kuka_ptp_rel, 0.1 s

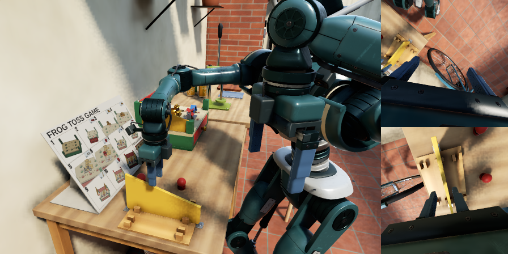R joints 88 8 -92 77 -94 87 100, 488 20 145, 3 -2 -100, -50 -87 0, 36. L joints 142 73 -111 122 -62 107 -130, 319 314 354, 0 0 -100, 0 100 0, 110. Torso joints 409. Base. Camera 532 605 563, -22 -89 -40, -97 24 1

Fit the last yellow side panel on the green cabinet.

R: PTP_REL {A1 0.00, A2 -0.01, A3 -0.04, A4 0.10, A5 -0.01, A6 -0.03, A7 0.11}
